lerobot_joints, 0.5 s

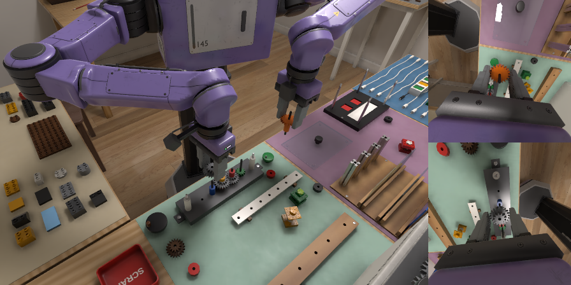R joints 86 45 90 112 -59 -108 -13, 453 -137 926, 0 0 -100, -91 -41 0, 42. L joints 126 35 57 123 -47 -79 27, 386 97 965, 0 0 -100, 95 33 0, 42. Torso joints 743. Base. Camera 829 -254 1404, -67 22 -71, 31 95 0
{"right_j1.pos": 86.2, "right_j2.pos": 45.5, "right_j3.pos": 90.2, "right_j4.pos": 112.1, "right_j5.pos": -58.9, "right_j6.pos": -107.7, "right_j7.pos": -12.8, "right_grip.pos": 45, "left_j1.pos": 126.3, "left_j2.pos": 35.2, "left_j3.pos": 57.2, "left_j4.pos": 123.4, "left_j5.pos": -46.8, "left_j6.pos": -79.1, "left_j7.pos": 26.8, "left_grip.pos": 45, "t1.pos": 743.1, "forward.pos": 0.0, "left.pos": 0.0, "turn_left.pos": 0.0}

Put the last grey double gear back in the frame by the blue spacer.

{"right_j1.pos": 80.2, "right_j2.pos": 45.5, "right_j3.pos": 90.4, "right_j4.pos": 111.6, "right_j5.pos": -66.1, "right_j6.pos": -104.0, "right_j7.pos": -15.0, "right_grip.pos": 34, "left_j1.pos": 126.3, "left_j2.pos": 35.3, "left_j3.pos": 57.2, "left_j4.pos": 123.4, "left_j5.pos": -46.9, "left_j6.pos": -79.0, "left_j7.pos": 26.8, "left_grip.pos": 34, "t1.pos": 743.6, "forward.pos": -0.1, "left.pos": 0.0, "turn_left.pos": 0.0}
